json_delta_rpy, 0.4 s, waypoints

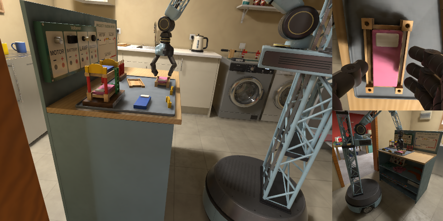R 699 57 903, 1 0 -100, 92 39 1, 64, tips 0 -45 176, 30 42 178, 0 42 178, -30 42 178. Base. Camera 184 1088 1139, 38 -83 -40, -89 -44 8

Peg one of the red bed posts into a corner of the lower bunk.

{"arm": {"position": {"x": 1.0, "y": -0.2, "z": 7.8}, "rotation": {"roll": 0.0, "pitch": 0.1, "yaw": 0.0}, "thumb": {"thumb_x": 0.0, "thumb_y": -0.3, "thumb_z": 0.0}, "index": {"index_x": 0.0, "index_y": 0.4, "index_z": 0.0}, "middle": {"middle_x": 0.0, "middle_y": 0.4, "middle_z": 0.0}, "ring": {"ring_x": 0.0, "ring_y": 0.8, "ring_z": 0.0}}}
